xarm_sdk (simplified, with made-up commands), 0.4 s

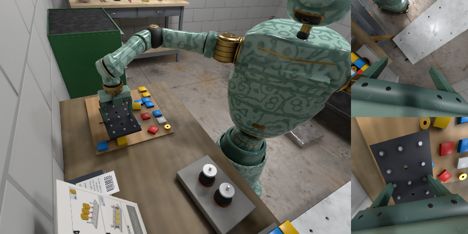R 440 -555 107, 3 3 -100, -79 61 -1, 89. L 506 355 257, 0 0 -100, 0 100 0, 110. Base. Camera 882 -148 625, -70 -25 -67, -40 91 7
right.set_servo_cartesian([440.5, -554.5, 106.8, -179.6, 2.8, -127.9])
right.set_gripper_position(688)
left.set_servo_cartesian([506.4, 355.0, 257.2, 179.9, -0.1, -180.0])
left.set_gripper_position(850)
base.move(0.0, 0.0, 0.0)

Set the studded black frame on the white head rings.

right.set_servo_cartesian([480.1, -462.9, 121.0, -179.7, 2.0, -126.9])
right.set_gripper_position(610)
left.set_servo_cartesian([506.3, 355.4, 257.2, 179.9, 0.0, -180.0])
